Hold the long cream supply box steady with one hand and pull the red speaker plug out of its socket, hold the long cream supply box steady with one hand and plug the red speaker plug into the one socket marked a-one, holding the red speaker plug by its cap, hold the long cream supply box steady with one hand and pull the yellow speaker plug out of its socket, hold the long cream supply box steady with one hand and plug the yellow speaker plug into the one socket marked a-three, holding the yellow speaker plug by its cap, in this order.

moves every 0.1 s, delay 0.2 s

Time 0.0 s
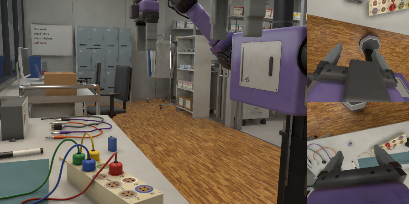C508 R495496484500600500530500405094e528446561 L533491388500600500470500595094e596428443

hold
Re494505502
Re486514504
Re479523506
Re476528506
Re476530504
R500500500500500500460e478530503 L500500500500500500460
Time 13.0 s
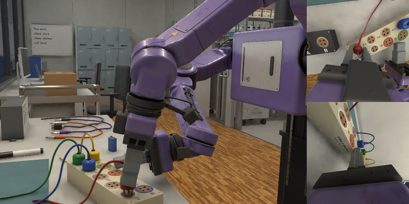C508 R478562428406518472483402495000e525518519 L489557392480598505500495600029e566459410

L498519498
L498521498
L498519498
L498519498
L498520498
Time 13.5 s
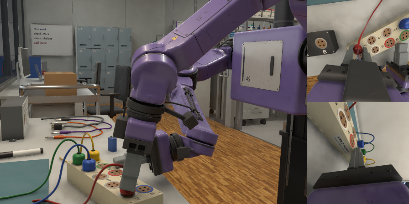C508 R478562428406518472482402495000e525518519 L488560392479598504500496600029e565460410

hold
hold
L498513497
L498510497
L498506497
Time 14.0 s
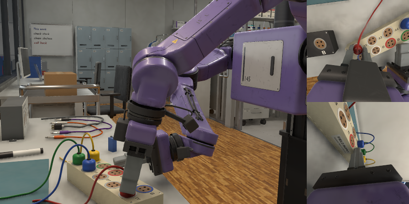C508 R478562428406518472482402496000e525518519 L488561392478598504500496600029e565461410

L498502498
hold
hold
hold
hold
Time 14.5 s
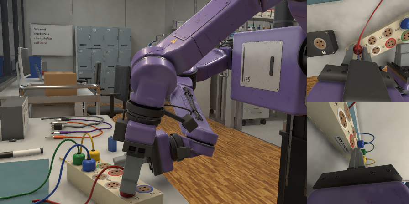C508 R478562428406518472482402495000e525518519 L488561392479598504500496600029e565460410

L498501498501500499513
hold
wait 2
L498499498
L499491497
L500481498
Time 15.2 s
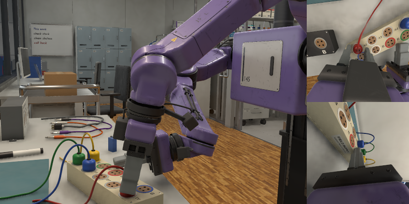C508 R478562428406518472482402495000e525518519 L489560392480598505500495600042e565460410

L501474498500499500500
L500477499e513486500
L499485499e514495489
L498495499e514505479
Le515512472
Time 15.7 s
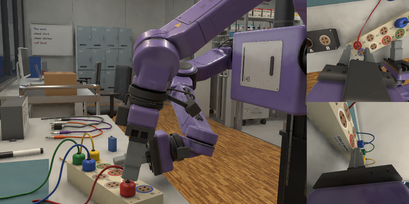C508 R478562428406518472482402495000e525518519 L490553392479598504500495600042e568456411

Le515516470
L497502499501500500497e515518470
L493498507500498502500e511510481
L488494520499496504500e505498496
L481492536498494507500
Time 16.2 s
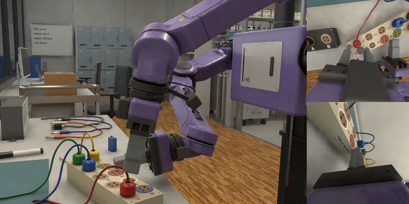C508 R478562428406518472482402495000e525518519 L490551393480598505499495600039e574459401

L475492549497492509500
L472496556497491510500
L471499558497490510500
L470502559497491510500
L469505559498491510500
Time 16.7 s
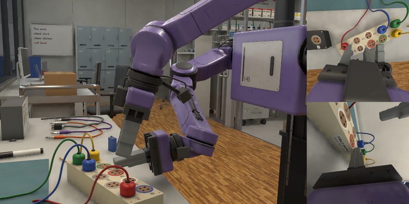C508 R478562428406518472482402495000e525518519 L484547406471596500492498600039e573455406

L469509558498491510500
L468511557498491510500
L472512549498493508500e480504555
L477511538498495507500e486506541
L485509524499497504500e491506525
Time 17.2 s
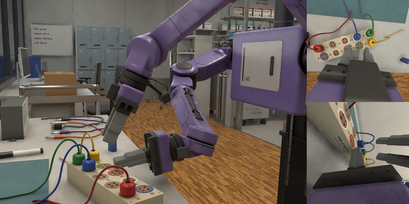C508 R478562428406518473482402495000e525518519 L472548432458590490478500598039e562451434

L490506513
L494504506500499501500
hold
hold
hold
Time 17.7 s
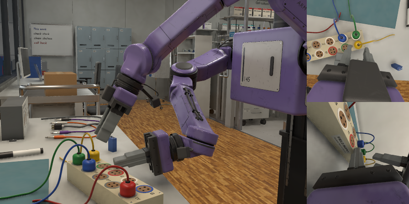C508 R478562428406518473482402495000e525518519 L467550441453588487474500597039e559452440

L494510497
L491517497
L488523497501500499500
L488524497
L489522497
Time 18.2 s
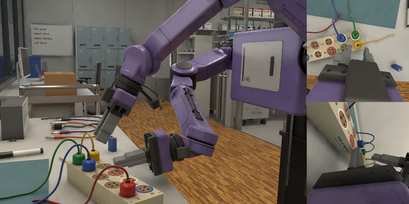C508 R478562428406518473482402495000e525518519 L467552441453587487474500597039e558454441

L490521497
L491519497
L491517497
hold
L495508498
